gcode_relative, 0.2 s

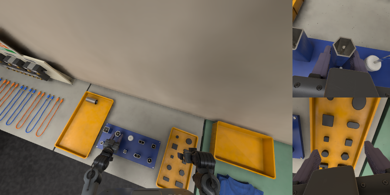R 140 -249 172, 0 0 -100, 0 -100 0, 94. L 260 203 70, 75 -25 -61, -32 -95 0, 43. Base. Head 0 69. Camera 216 0 940, 36 0 -93, 0 -100 0

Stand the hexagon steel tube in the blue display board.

T2 G91 G1 X0.0 Y0.0 Z0.0 A0.0 B0.0 C0.0 S54.5
